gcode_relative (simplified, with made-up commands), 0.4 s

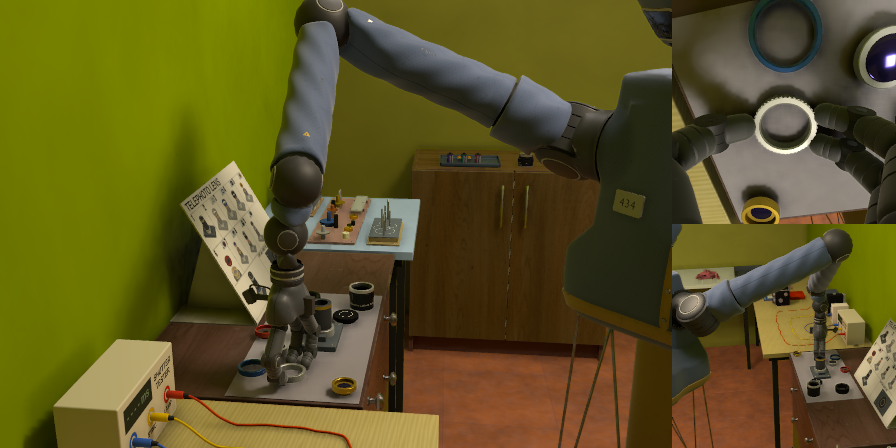R 693 -363 9, 0 0 -100, -85 -52 0, 49, tips 0 -37 163, 15 35 165, -15 35 165. Base. Camera 1377 703 670, -57 -77 -29, -80 60 -1

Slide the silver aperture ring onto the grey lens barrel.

G91 G1 X-0.7 Y-1.0 Z12.4 A0.0 B0.0 C0.0 S34.2
M100 (thumb) 0.0 0.6 -1.0
M100 (middle) 0.0 -0.3 -1.5
